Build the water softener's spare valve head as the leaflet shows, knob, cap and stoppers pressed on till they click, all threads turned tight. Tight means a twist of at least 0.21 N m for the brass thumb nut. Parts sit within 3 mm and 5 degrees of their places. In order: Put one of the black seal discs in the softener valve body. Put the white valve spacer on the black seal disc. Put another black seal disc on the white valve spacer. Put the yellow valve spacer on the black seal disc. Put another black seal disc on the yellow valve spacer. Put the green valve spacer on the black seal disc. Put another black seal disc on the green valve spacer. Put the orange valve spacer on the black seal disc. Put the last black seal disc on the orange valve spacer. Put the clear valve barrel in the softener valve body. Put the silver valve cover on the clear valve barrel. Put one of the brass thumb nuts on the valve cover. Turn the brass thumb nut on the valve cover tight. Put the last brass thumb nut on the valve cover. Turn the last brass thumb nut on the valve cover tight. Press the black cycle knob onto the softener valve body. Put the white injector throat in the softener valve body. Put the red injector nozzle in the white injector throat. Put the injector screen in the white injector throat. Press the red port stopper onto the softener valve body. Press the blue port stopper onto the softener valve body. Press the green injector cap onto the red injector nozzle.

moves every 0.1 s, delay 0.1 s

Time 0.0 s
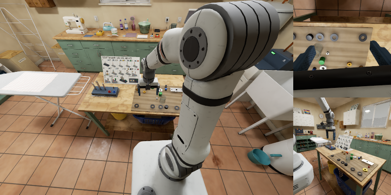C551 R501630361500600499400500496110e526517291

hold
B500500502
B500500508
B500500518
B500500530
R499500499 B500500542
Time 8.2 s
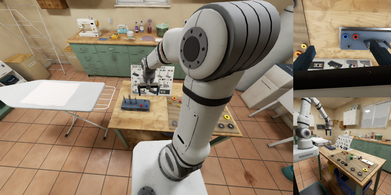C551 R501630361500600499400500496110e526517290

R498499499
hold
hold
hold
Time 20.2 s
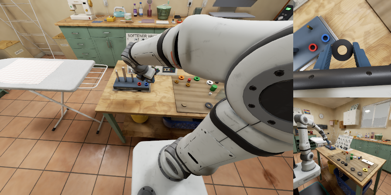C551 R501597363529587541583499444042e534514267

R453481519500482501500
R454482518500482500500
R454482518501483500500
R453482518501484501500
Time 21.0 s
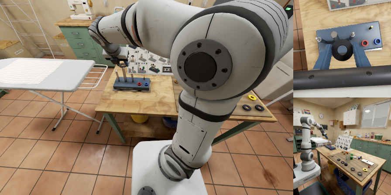C551 R462581378506587549599499489042e522516281

R488495504501496501500
R495497502501498500500
hold
hold
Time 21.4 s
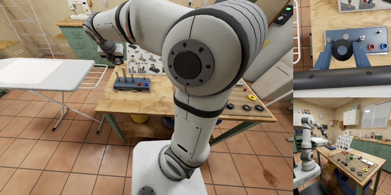C551 R457579379503587550600500495042e519517283

R500500500
hold
hold
hold
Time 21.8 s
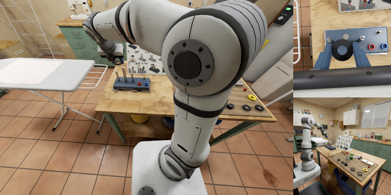C551 R457579380503587550600500495042e519517284

R503505509500501500500
R506510518
R507511520499501500500
R506508516500501500500
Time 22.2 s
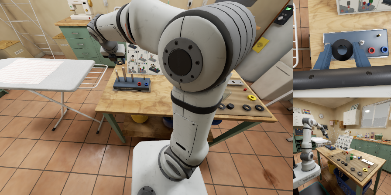C551 R459582384503587549600500494042e518517286

R504505510
R502503505
hold
hold
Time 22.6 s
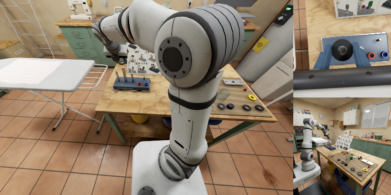C551 R460584388504587550600500493042e516518289

hold
R499509500
R499518500
R499520500
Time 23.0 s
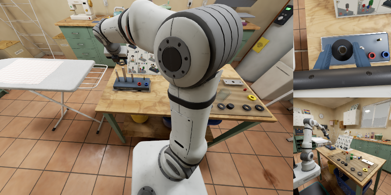C551 R460587388504587550600500493042e516518289

R500515499
R500512500
R500514500
R500522500
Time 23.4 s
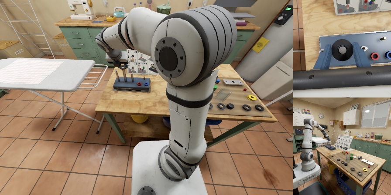C551 R460593388504587550600500493042e515519290

R500530500
R500533500
R500535500
R500535500
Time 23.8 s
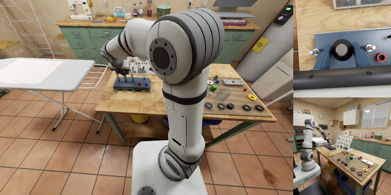C551 R460606388504587550600500493042e513520293

R499534499
R499529499
R499522500
R499512500500500501500
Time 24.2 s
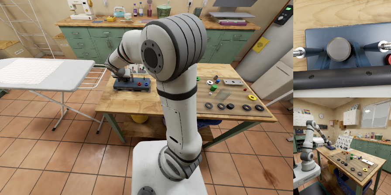C551 R460618388504587550600499493042e510522297

hold
hold
R499502500499500500512
hold
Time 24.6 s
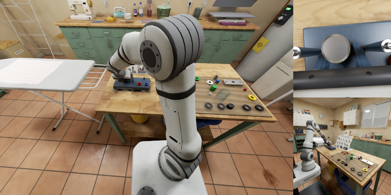C551 R460621388503587550600500493042e509523298

hold
hold
R502501499
R501493492
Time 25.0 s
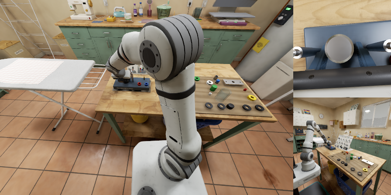C551 R460621388503587550600500493053e509523298

R501482484
R501469476
R506466471500501500500
R523475474500504500500
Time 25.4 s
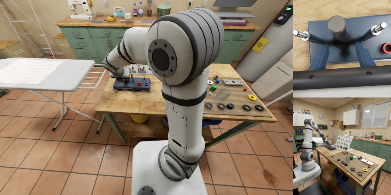C551 R460612380503587550600500493054e513520292

R542488482500506500500
R553498491500507500500
R556502496499507499500
R557503501499508499500
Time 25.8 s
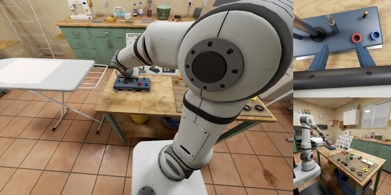C551 R478608374507587549599501484054e524516280

R557503504500509500500
R557503506500509500500
R557503508500508499500
R556503509500508499500
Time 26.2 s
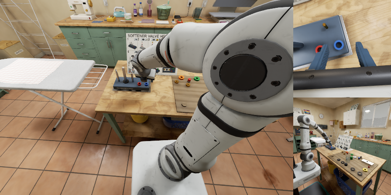C551 R503609375513587548596501472054e531515274

R557504509500508499500
R557503509500508499500
R557503509500508499500
R557503509500508499500
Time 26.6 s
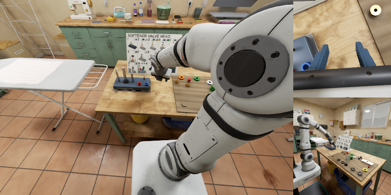C551 R527611379518587546592500462054e533514273

R557503509500508499500
R557503509500508499500
R557503510500508499500
R557503510500508500500
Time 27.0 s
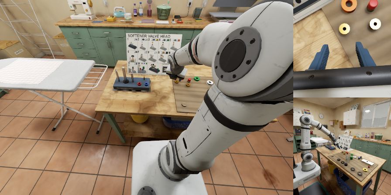C551 R551612383524587543587500451054e534515277

R557503510500508500500
R557503510501508499500
R557503510500508499500
R557503509500509499500
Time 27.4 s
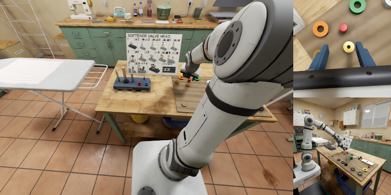C551 R575614387528587540581501442054e538516284

R557503509500510499500
R557503509500509499500
R557504509500507499500
R556504508500507499500
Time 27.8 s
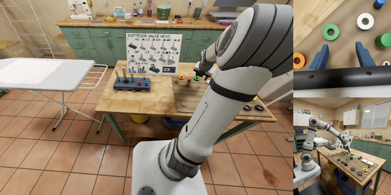C551 R599615391533587536573500432054e546519294

R552503507500507499500
R542502505501505499500
R530501503501504500500
R515500502
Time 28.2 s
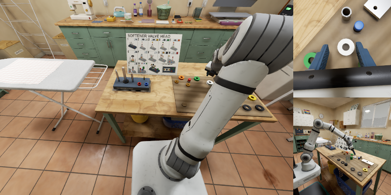C551 R619616393537587533567500426054e555523302

hold
R500500500
hold
R500501500
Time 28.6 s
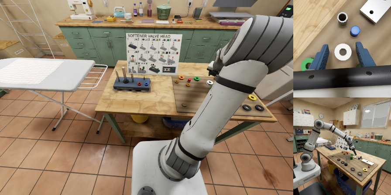C551 R621616393537587533566500425054e557524303

R499508500
R498516499
R497522498
R496525498
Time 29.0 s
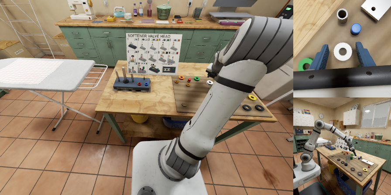C551 R621621393537587533566500425054e557524304

R498523499
R500517500
R500509499
hold
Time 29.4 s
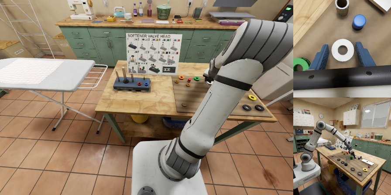C551 R620629393537587533566500425054e559526307

hold
R500502500499500500460
R500502500499500500460
R500502500499500500460
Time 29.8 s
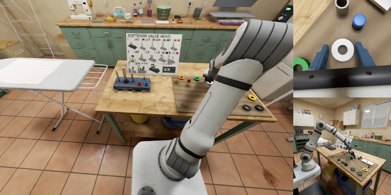C551 R620629393537587533566500425049e559526308

R501502499499500500460
R501500499500500500490
R499489499500500500490
R494478499499499499490
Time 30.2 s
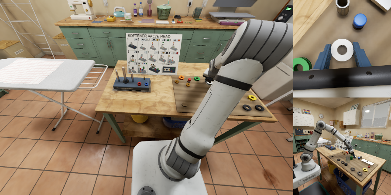C551 R620629392537587533566501425042e559526307

R477474499499497499500
R459478499500494500500
R448482500500493500500
R445485499500493501500
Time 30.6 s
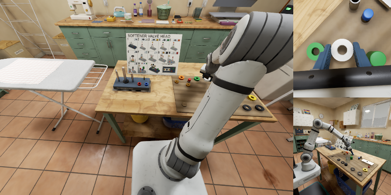C551 R608619392536587535570500429042e552522301

R445487499500493501500
R445486499500492501500
R444486500500491501500
R443486500500491501500
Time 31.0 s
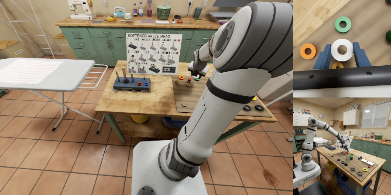C551 R584613392532587539578500437042e543518292

R444486499500492500500
R444486499500492500500
R444487499500492501500
R444487499500492501500
